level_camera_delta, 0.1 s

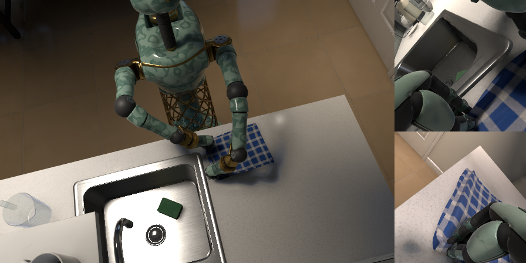R -105 1258 501, -1 100 0, 99 1 15, 0, tips 11 33 105, 18 43 105, 4 43 105. L -75 1258 382, 1 100 0, 96 -1 28, 0, tips 13 -28 104, 18 -40 105, 3 -39 106. Camera 2182, -10 91 41, 99 11 0

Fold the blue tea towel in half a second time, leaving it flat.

R502490499500500500500t506533481i498479488m500488494 L502490498500500500501t505467483i497522487m502511493
